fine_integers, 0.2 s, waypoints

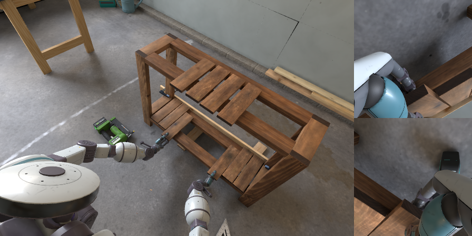R 987 -239 153, 100 3 2, 2 -4 -100, 13, tips 21 42 153, 30 75 155, 5 75 155. L 984 238 155, 96 1 28, -28 -1 96, 31, tips 21 -33 153, 30 -83 155, 5 -84 154. Base. Camera 337 -342 1585, 47 36 -80, 67 -74 6
98670,-23927,15327,-12337,11503,-12263,1276,2076,4161,15282,3007,7503,15454,529,7451,15517,98372,23785,15509,9966,10041,13437,3077,2104,-3256,15310,2984,-8347,15453,542,-8400,15401,0,0,0

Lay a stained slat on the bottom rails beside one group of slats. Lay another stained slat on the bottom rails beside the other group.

98641,-23927,15210,-12373,11518,-12252,34,2256,6889,14263,2937,5538,14667,628,6071,14839,98014,23774,15484,9971,10044,13437,3065,2113,-3271,15312,2987,-8322,15457,540,-8380,15397,4,2,0
